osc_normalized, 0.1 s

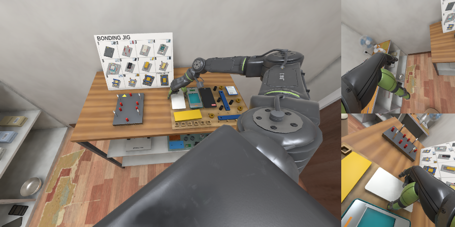R 449 -364 25, 0 1 -100, 53 85 1, 60, tips 15 -5 124, 15 98 126, 6 44 74, -10 40 66, -22 39 59. L 402 369 478, 0 0 -100, -100 0 0, 96, tips 15 12 123, 21 -106 124, 4 -106 125, -13 -107 122, -28 -104 102. Base. Head -37 56. Camera 79 -42 582, 45 -33 -83, -60 -80 0

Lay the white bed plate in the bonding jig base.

[0.002, 0.003, -0.004, 0.000, 0.000, 0.000, -0.26, 0.000, 0.000, 0.000, 0.000, 0.000, 0.000, 0.000, 0.000, 0.000, 0.000, 0.000, 0.000, 0.000, 0.000, 0.000, 0.000, 0.000, 0.000, 0.000, 0.000, 0.000, -1.00, 0.000, 0.000, 0.000, 0.000, 0.000, 0.000, 0.000, 0.000, 0.000, 0.000, 0.000, 0.000, 0.000, 0.000, 0.000, 0.000, 0.000, 0.000, 0.000, 0.000]
